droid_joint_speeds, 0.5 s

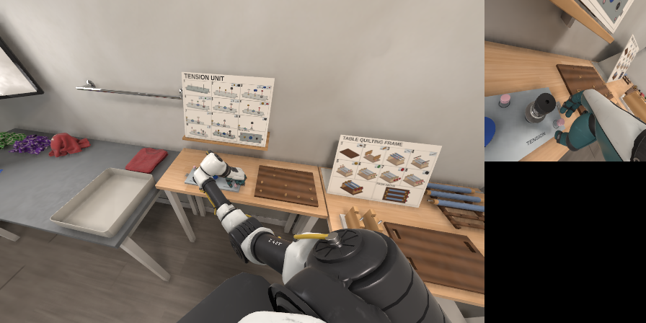R joints 32 1 66 -36 -101 93, 511 -350 847, 0 0 -100, -16 -99 0, 34, tips 14 23 125, 24 72 126, 6 71 126, -10 40 64, -22 39 59. Torso joints 375. Base. Head -37 41. Camera 70 -54 1483, 59 -45 -67, -60 -80 1

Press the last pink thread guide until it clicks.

[-0.23, 0.08, 0.56, 0.06, -0.05, -0.48, 0.43, 0.000, 0.000, 0.000, 0.000, 0.000, 0.000, 0.000, 0.000, 0.000, 0.000, -0.001, 0.004, 0.000, 0.000, 0.000, 0.000, 0.000, 0.000, 0.000, 0.00, 0.00]
